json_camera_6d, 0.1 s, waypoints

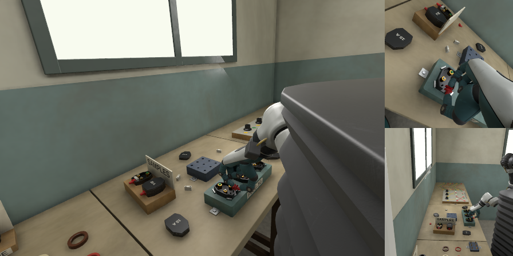R 121 164 499, 9 95 30, -72 -15 68, 8, tips 16 30 107, 18 62 109, 6 45 62, -10 43 56, -22 41 51. Base. Camera 375, -9 -95 -30
{"arm": {"position": [0.121, 0.164, 0.499], "rotation": [-0.687, 0.281, -0.670, -0.721, -0.146, 0.678], "gripper": 0.008, "thumb": [0.016, 0.030, 0.107], "index": [0.018, 0.062, 0.109], "middle": [0.006, 0.045, 0.062], "ring": [-0.010, 0.043, 0.056], "little": [-0.022, 0.041, 0.051]}, "base": [0.000, 0.000, 0.000]}

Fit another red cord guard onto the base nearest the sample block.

{"arm": {"position": [0.121, 0.166, 0.500], "rotation": [-0.689, 0.278, -0.669, -0.719, -0.146, 0.680], "gripper": 0.000, "thumb": [0.017, 0.034, 0.104], "index": [0.019, 0.055, 0.106], "middle": [0.006, 0.044, 0.063], "ring": [-0.010, 0.044, 0.055], "little": [-0.021, 0.041, 0.052]}, "base": [0.001, 0.000, -0.001]}
